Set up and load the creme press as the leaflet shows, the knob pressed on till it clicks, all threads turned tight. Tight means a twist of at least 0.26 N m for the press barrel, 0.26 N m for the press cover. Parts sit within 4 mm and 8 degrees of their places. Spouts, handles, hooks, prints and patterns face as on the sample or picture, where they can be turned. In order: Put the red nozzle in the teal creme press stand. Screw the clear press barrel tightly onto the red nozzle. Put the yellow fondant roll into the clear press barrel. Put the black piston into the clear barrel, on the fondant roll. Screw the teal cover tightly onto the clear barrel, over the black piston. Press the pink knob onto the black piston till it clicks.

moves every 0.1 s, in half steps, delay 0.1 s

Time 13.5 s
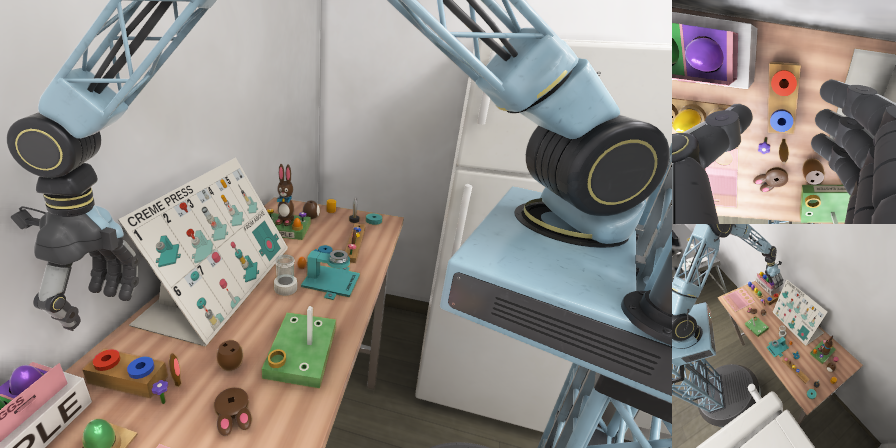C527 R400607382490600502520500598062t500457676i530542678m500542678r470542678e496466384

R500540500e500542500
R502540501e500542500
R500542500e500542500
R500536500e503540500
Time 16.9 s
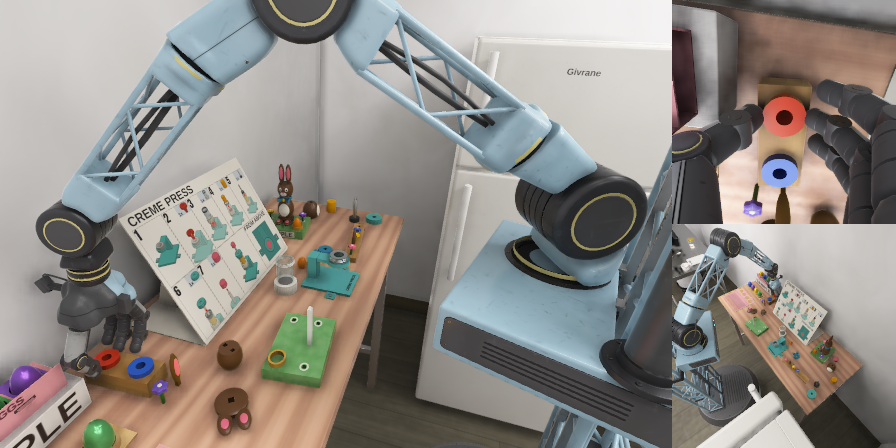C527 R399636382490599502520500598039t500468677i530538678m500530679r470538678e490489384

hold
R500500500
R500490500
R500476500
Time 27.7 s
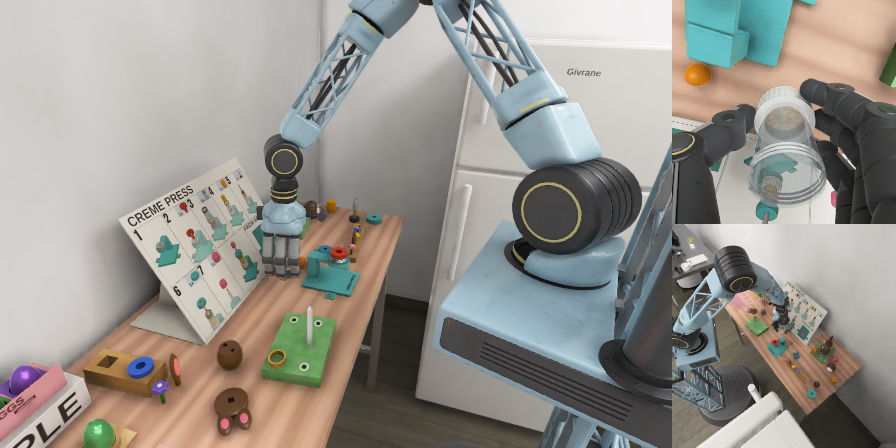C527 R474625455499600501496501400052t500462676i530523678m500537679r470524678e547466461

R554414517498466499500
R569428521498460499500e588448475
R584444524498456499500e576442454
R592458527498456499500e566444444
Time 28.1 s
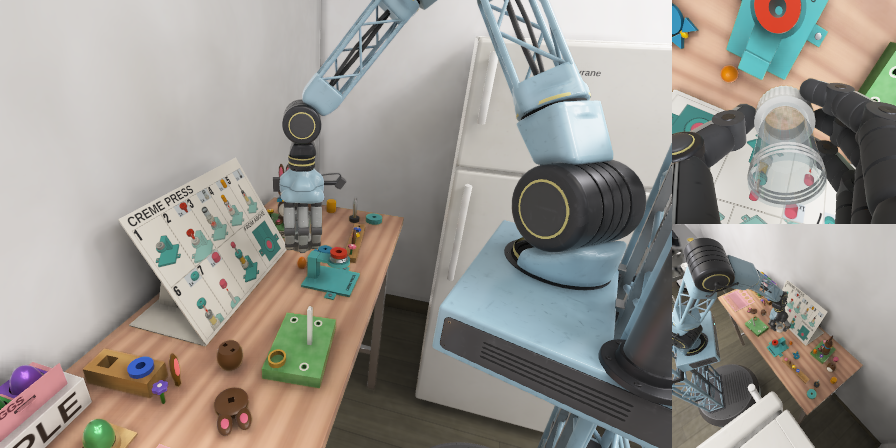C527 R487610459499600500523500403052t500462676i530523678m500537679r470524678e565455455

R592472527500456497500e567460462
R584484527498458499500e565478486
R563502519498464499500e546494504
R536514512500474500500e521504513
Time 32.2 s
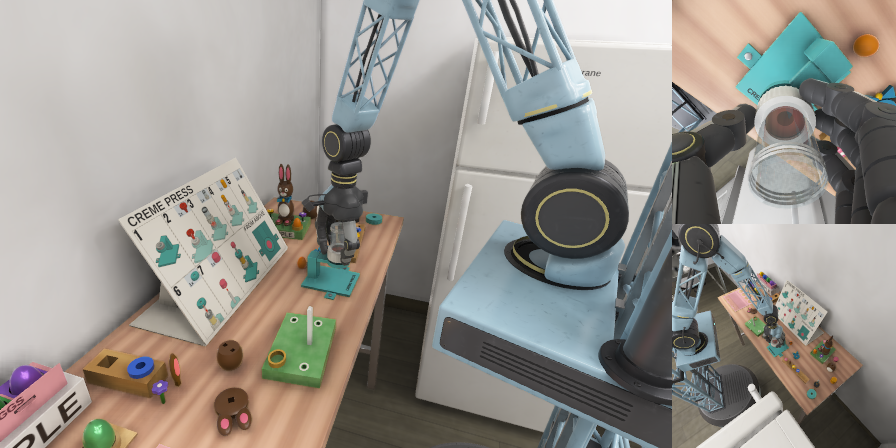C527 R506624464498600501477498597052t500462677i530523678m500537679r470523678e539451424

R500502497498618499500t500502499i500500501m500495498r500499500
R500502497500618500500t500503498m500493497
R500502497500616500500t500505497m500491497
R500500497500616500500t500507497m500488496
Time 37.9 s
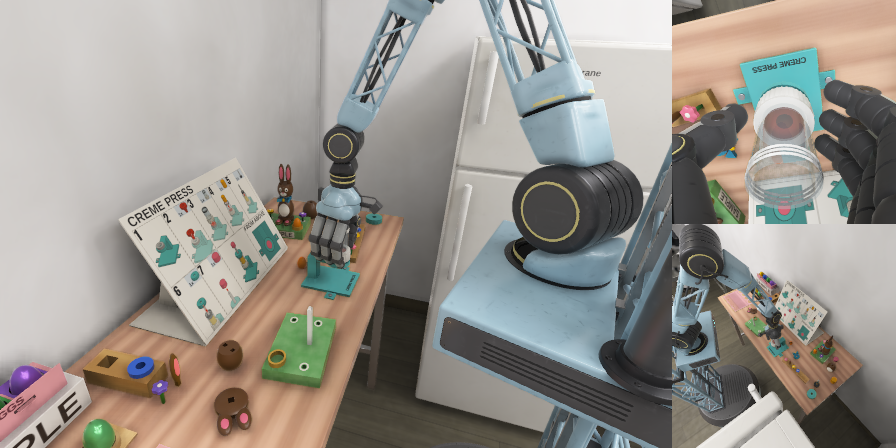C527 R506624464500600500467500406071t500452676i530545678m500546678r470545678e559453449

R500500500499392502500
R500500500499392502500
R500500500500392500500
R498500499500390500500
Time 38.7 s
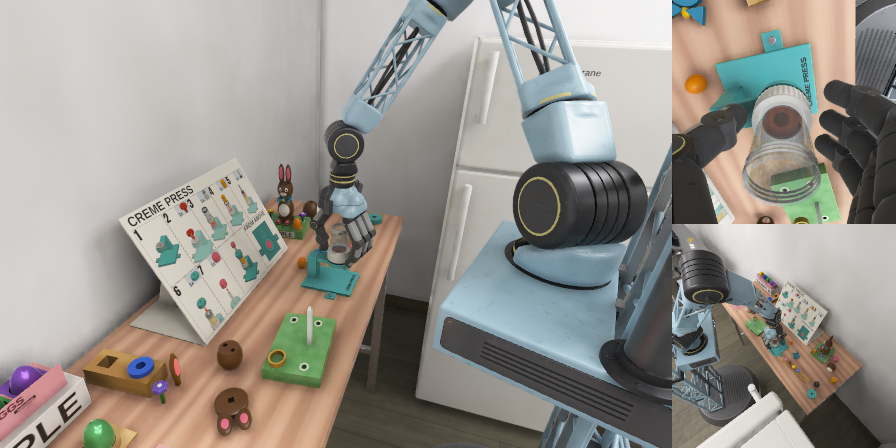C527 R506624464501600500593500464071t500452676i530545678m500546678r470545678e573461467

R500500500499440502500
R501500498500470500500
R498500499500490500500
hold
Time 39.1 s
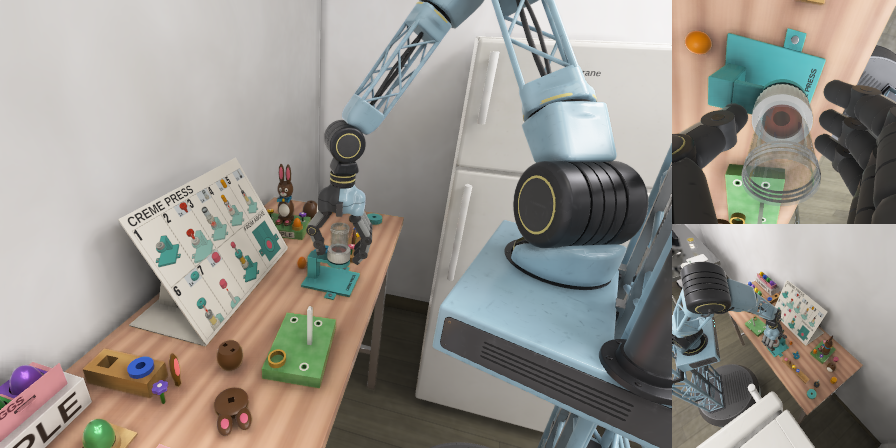C527 R506624464500600500600500492071t500452676i530545678m500546678r470545678e576463471

hold
R502500501t500503500i500498500m500498500r500498500
Rt500506500i500494500m500494500r500494500
Rt500509500i500491500m500491500r500491500
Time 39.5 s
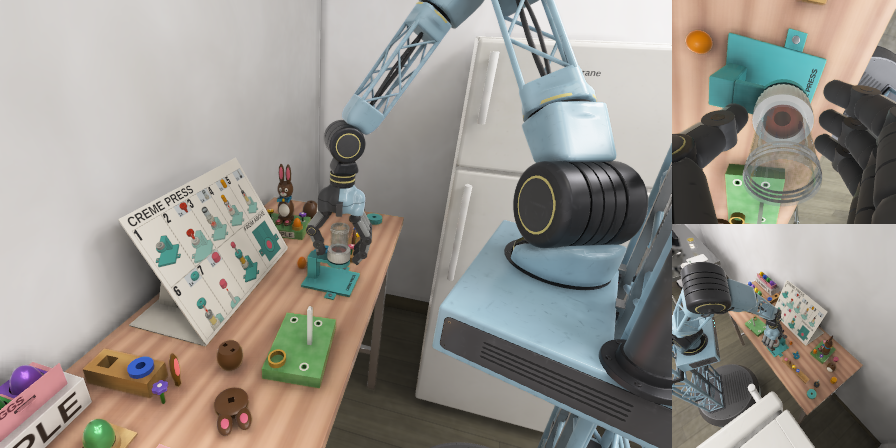C527 R506624464500600500600500492067t500454676i530543678m500544678r470544678e576463471

R500500500500502500500t500511500i500489500m500489500r500489500
Rt500512500i500488500m500488500r500489500
R500500500500506500500t500499500i500488500m500488500r500489500
R501500498500524500500i500488500m500500499r500489500
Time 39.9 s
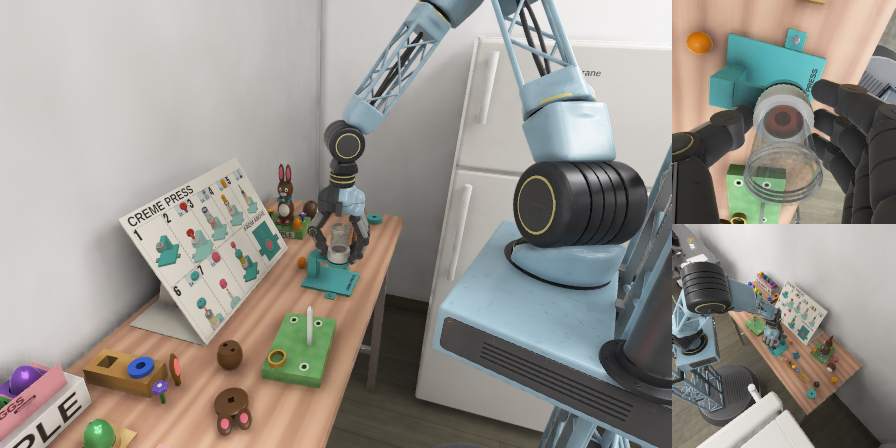C527 R506624464500600500599500490053t500460677i530530678m500536679r470531678e576463471

R501500498500546500500i500489500m500501499r500489500
R498502499500574500500t500510498i500500499m500496499r500501500
R500502500500594500500t500522495i500497498m500488498r500497498
R500500500500604500500t500532490i500492496m500482496r500493496
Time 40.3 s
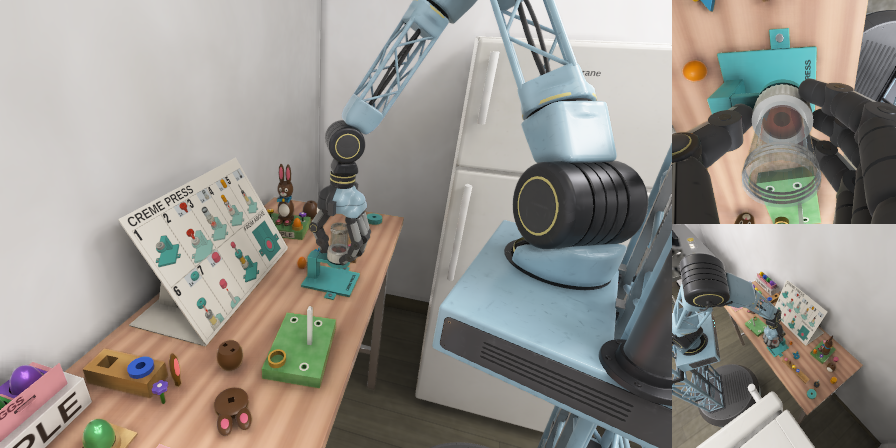C527 R506624464500600500583500445051t500461676i530523677m500536678r470525677e571459465

R501500498500606500500t500533489i500489496m500480495r500489496
R501498498500608500500t500533488i500488496m500477494r500490497
R502498497501610498500
R502498497501610498500t500532489r500492498
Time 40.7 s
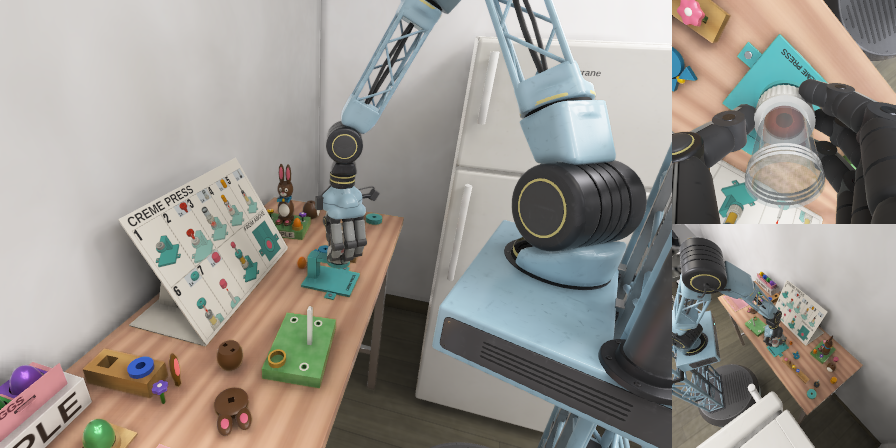C527 R506624464500600500522500402050t500463675i530522677m500536678r470521676e563455456

R502498497500610500500
R502498497500610500500
R501498498500608500500
R500498497500608500500
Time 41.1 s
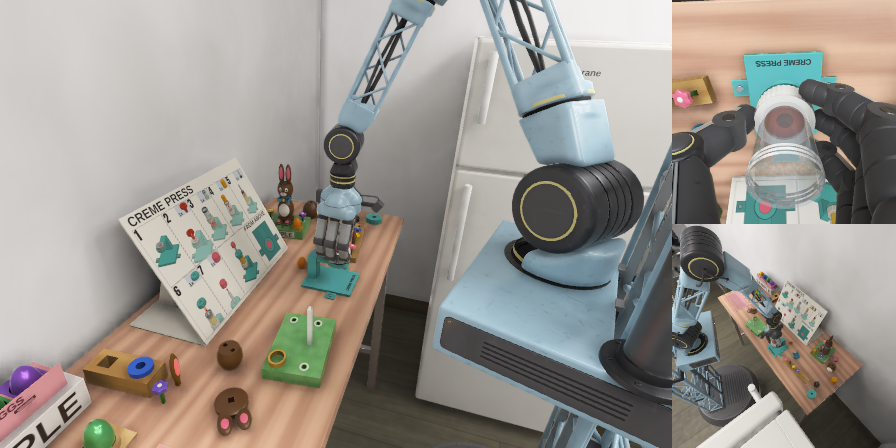C527 R506624464499600500447500415050t500463676i530522677m500536678r470521676e557453448

R500498497500610500500
R500498497500610497500
R500498497500608497500
R500498497500608500500
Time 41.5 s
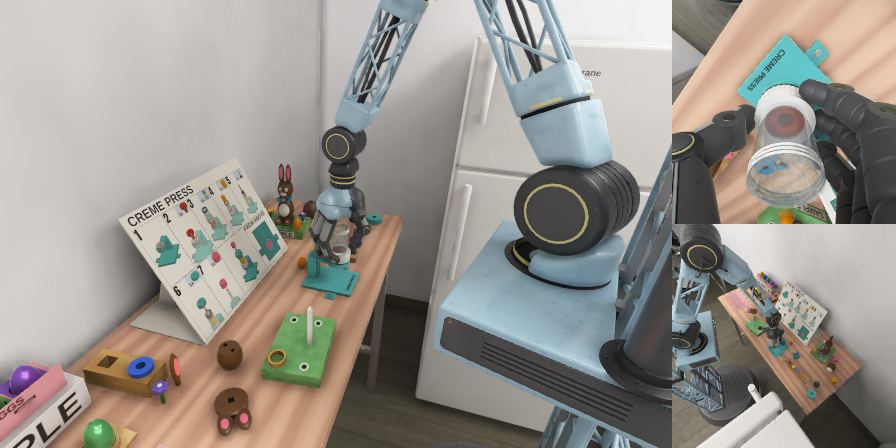C527 R506624464500600500403500478050t500463676i530522677m500536678r470521676e550451440

R500498497500610500500
R498498499500610500500
R498498499498608499500
R498498499500608500500
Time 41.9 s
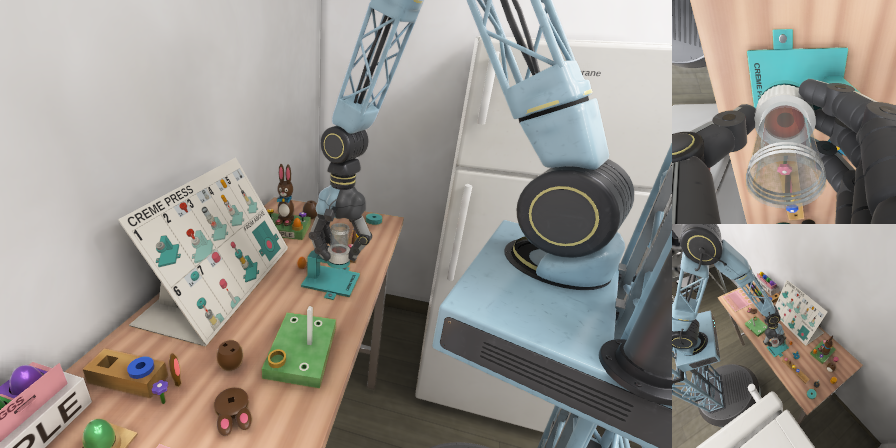C527 R506625464499600500415500553050t500464676i530522677m500536678r470521676e545451433

R500498500500610500500
R500498500500610500500
R500498500498608499500
R499498502498608499500
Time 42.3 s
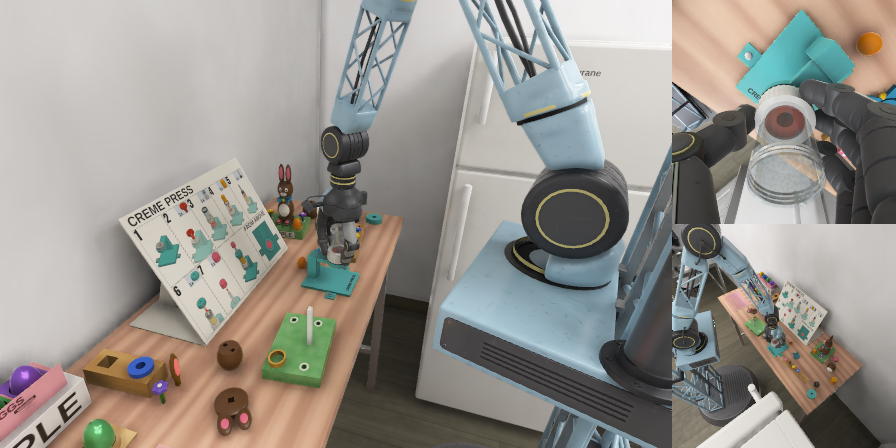C527 R506625464500600500477500597050t500464676i530522677m500536678r470521676e539451426

R500498500500608500500
R500498500500610500500
R502498501500608500500
R502498501500590500500
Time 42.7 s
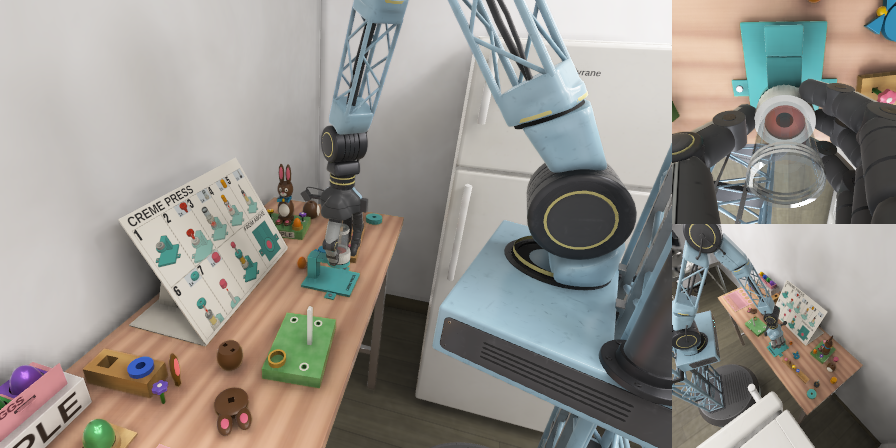C527 R506625464500600500552500586050t500464676i530522677m500536678r470521676e532453418

R502498501500568500500
R502498501500548500500
R502498501500538500500
R502498501499534502500
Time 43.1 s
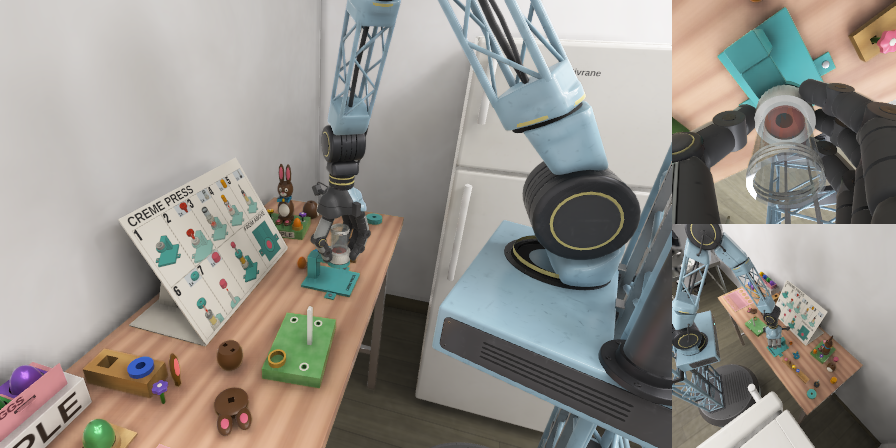C527 R506625464500600500581500558050t500464676i530522677m500536678r470521676e528454414

R502498501499532502500
R502498501500532500500
R502498501500532500500
R502498501500532500500
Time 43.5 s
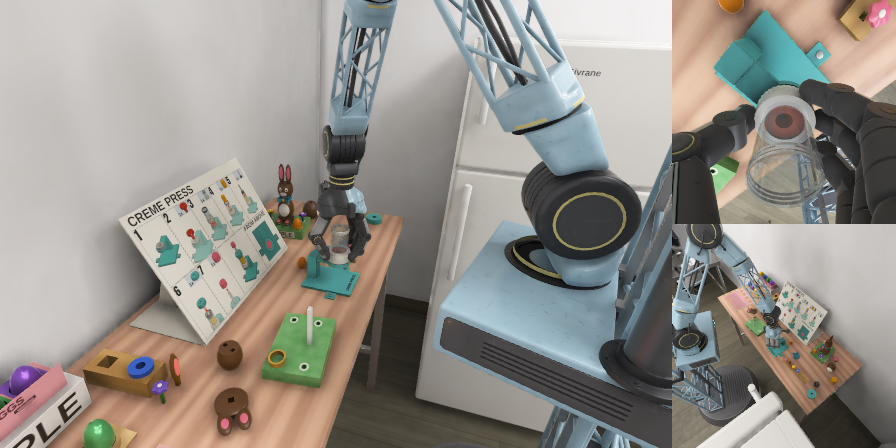C527 R506625464500600500593500538050t500464676i530522677m500537678r470521676e526455411

R503498502500534503500m500475493
R502498501502534501500
R502498501500532500500
R502498501500532500500
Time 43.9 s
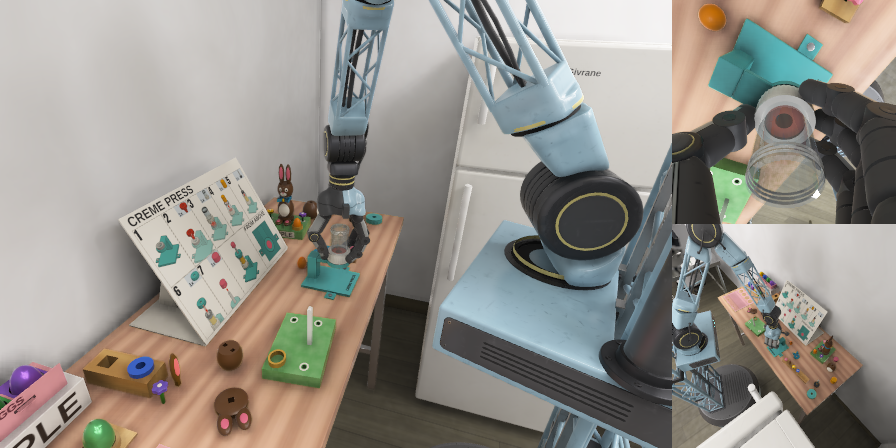C527 R505625464500600500599500514050t500464676i530522677m500536678r470521676e524456409

R502498501499534502500
R503498500502532501500
R503498500500532500500
R503498500500532500500
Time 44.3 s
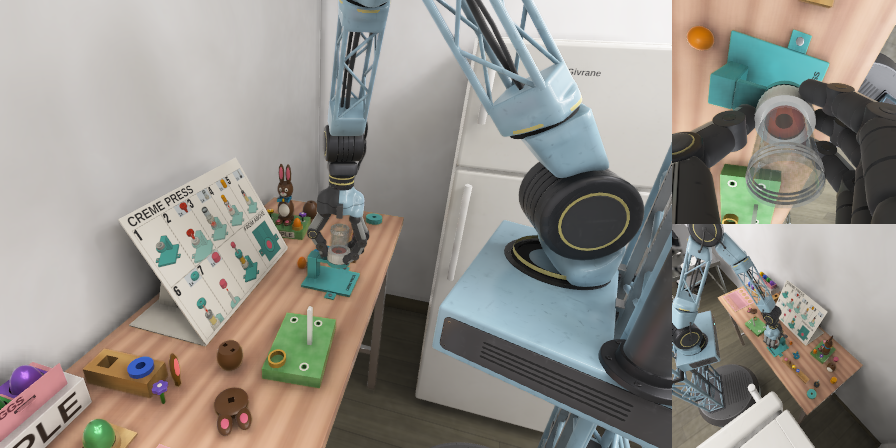C527 R505625464500600500600500491050t500464676i530522677m500536678r470521676e521457406

R502498501499534502500
R503498500502534501500
R503498500502534501500
R503498500500532500500
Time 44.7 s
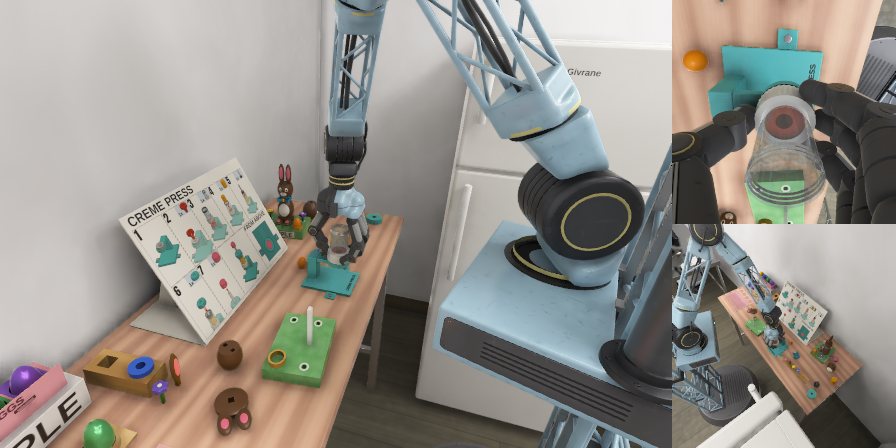C527 R505625464500600500594500467050t500464676i530522677m500536678r470521676e519458403

R503498500500532500500
R503498500502532501500
R503498500502534501500
R503498500500534500500
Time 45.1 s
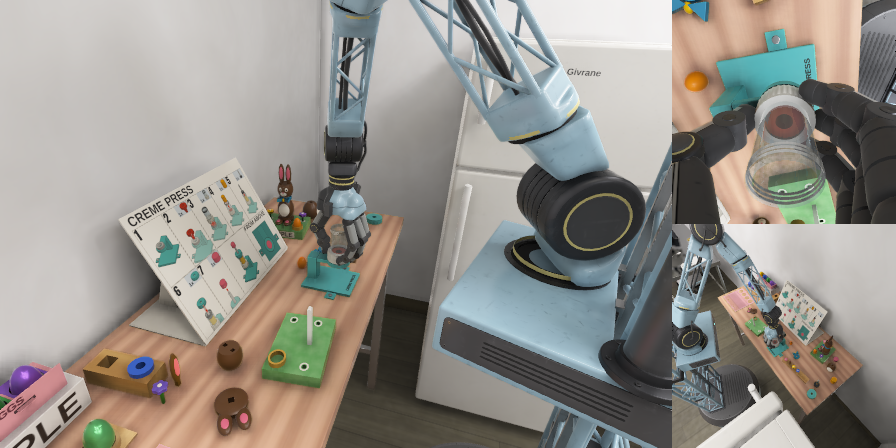C527 R505625464500600500584500446050t500464676i530522677m500536678r470521676e517460401

R503498500500534500500
R503498500502534501500
R503498500502534501500
R503498500500526500500
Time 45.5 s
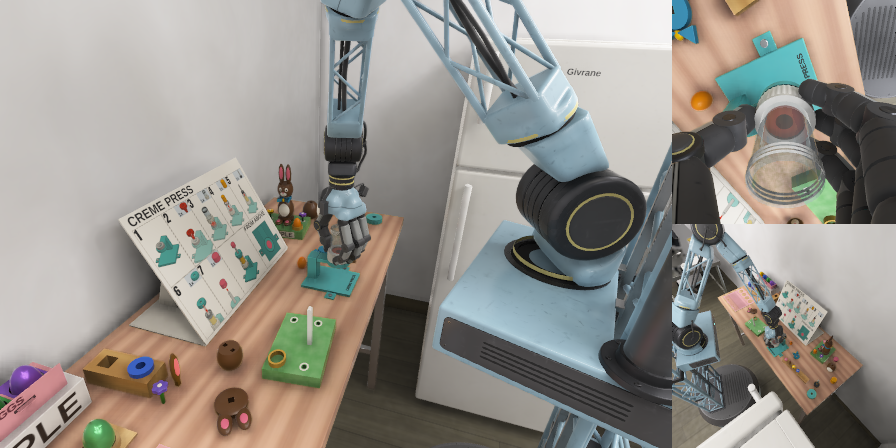C527 R506625464500600500569500428050t500464676i530522677m500536678r470521676e515462398

R503498500500518500500
R503498500502514501500
R503498500502514501500
R503498500500514500500
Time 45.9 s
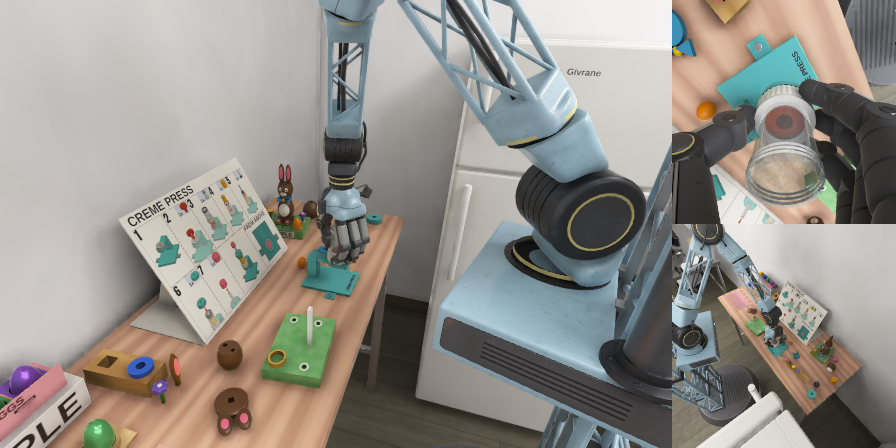C527 R506625464500600500562500421050t500464676i530521677m500536678r470521676e514462397

R500500500500498500500
Ri500491497r500492497
hold
hold
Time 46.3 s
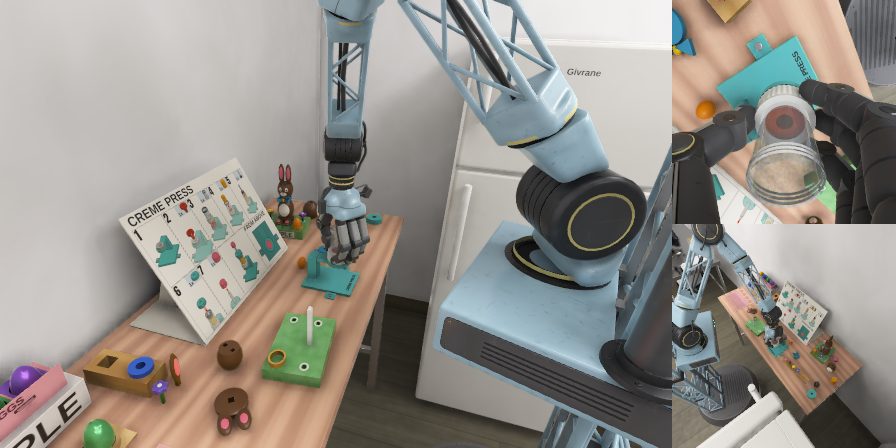C527 R505625464500600500564500423050t500464675i530522677m500537678r470521676e514462397

hold
Rt500519495i500493498m500484497r500496499
Rt500503500i500499500m500497500r500499500
Rt500499500i500501500m500501500r500501500
hold
Rt500500499i500501500m500501500r500501500
R500496500t500500499i500502500r500501500
R500478500t500497500i500505500m500504500r500505500
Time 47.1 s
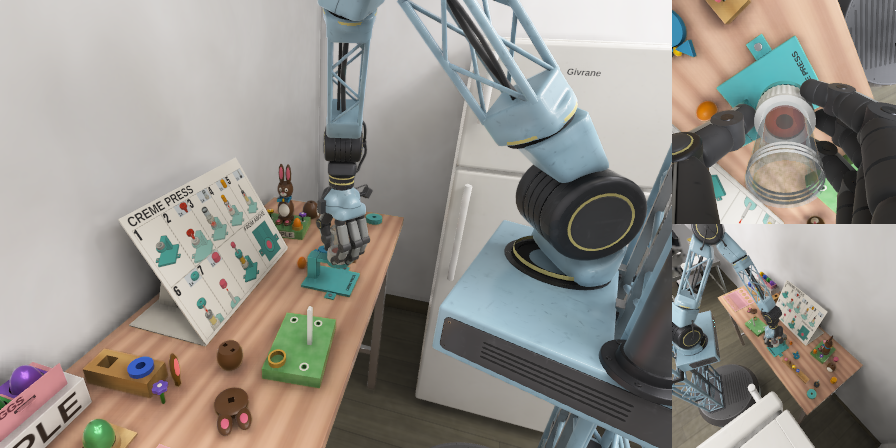C527 R505625464500600500563500422054t500461676i530523677m500539679r470522676e514462397

R501454498500500500500t500492500i500514501m500508500r500515501
R501424498500498500500t500489500i500522500m500510499r500523501
R500406500500496500500t500490500r500520501
R499408504500496500500t500495500i500510500m500503499r500511500
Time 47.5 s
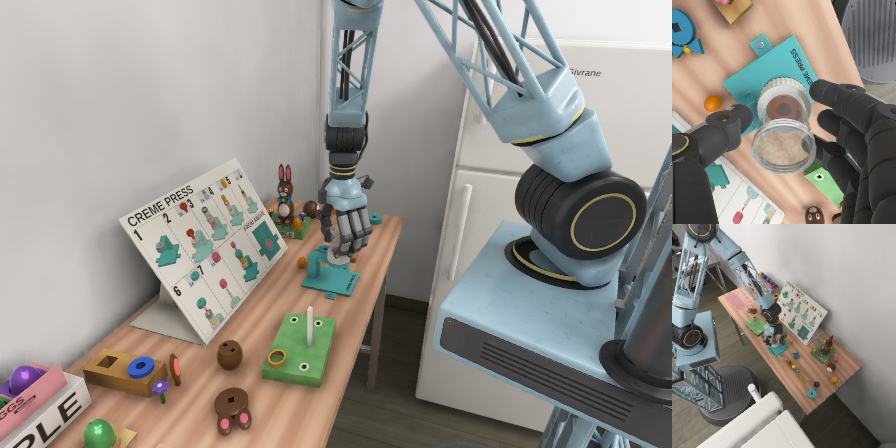C527 R506614464500600500564500423070t500454676i530540678m500547678r470539678e523455390

R501424513500494500500t500499500r500503500
R499448539501492498500t500501500m500498500
R496468569500490497500m500498500
R493488594498490499500m500497500
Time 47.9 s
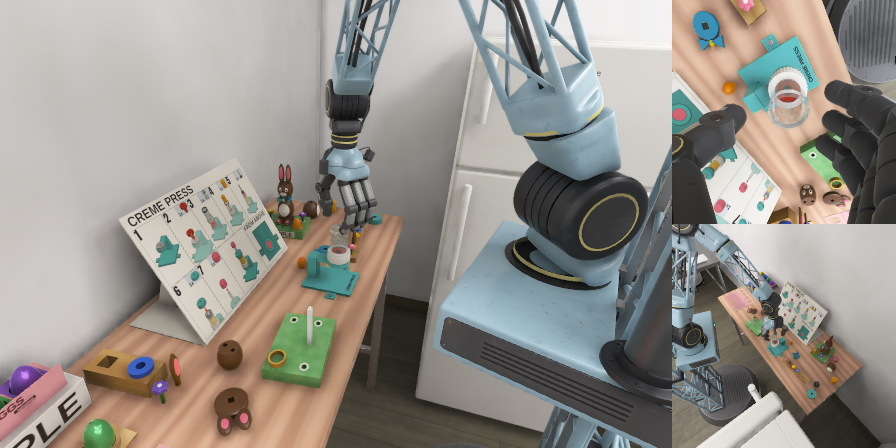C527 R506600469500600501567501426074t500451676i530546678m500548678r470546678e528452390

R494500607500490500500
R496508611500490500500
R494514610500490500500
R494520610502490501500
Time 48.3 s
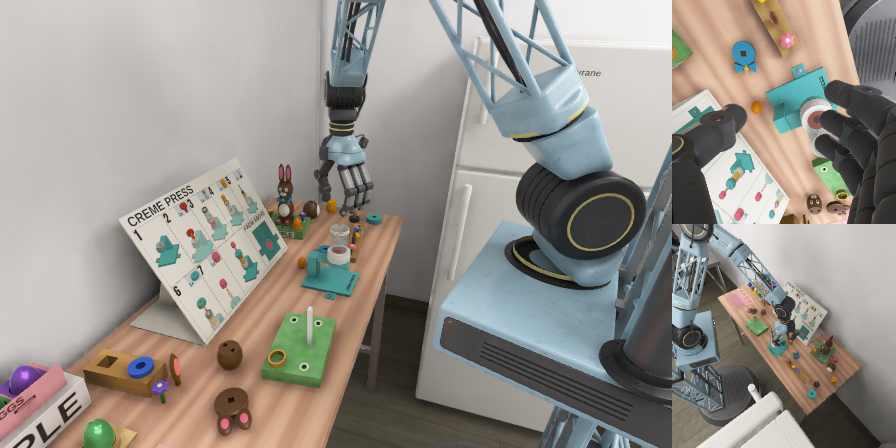C527 R504600491500600499572499431071t500451676i530546678m500546678r470545678e519459405

R494520610502490501500
R495520608502490501500
R494520610502490501500
R494520610502490501500
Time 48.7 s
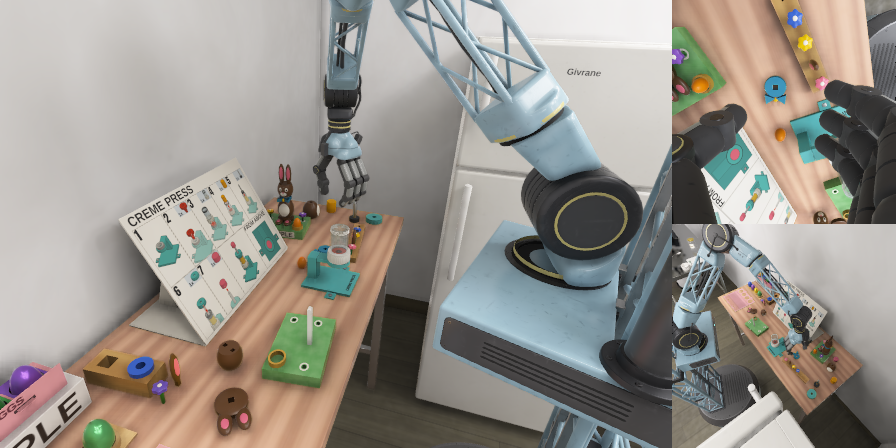C527 R503604513501600499577499437071t500451676i530546678m500546678r470545678e513469423

R494520610502490501500
R494522607502490501500
R495522608503490502500
R494520607503490502500
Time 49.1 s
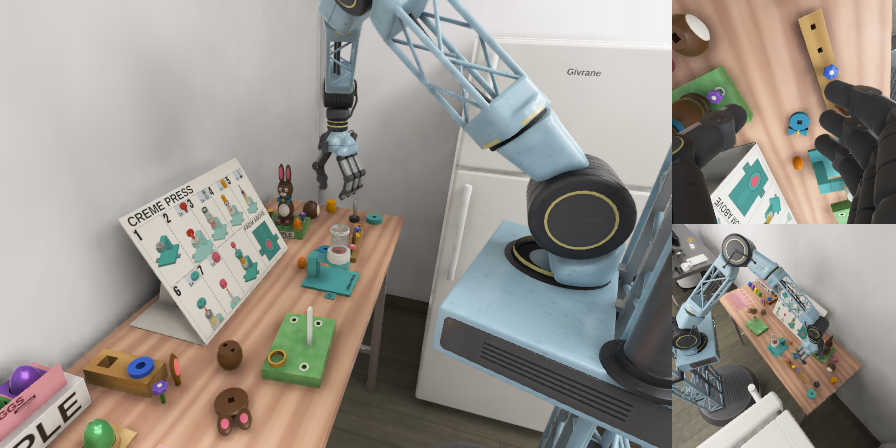C527 R502609536501600499582499442071t500451676i530546678m500546678r470545678e510480440

R494520610502490501500
R493524608502490501500
R494526607502490501500e505570581
R495530605502492501500e509574579
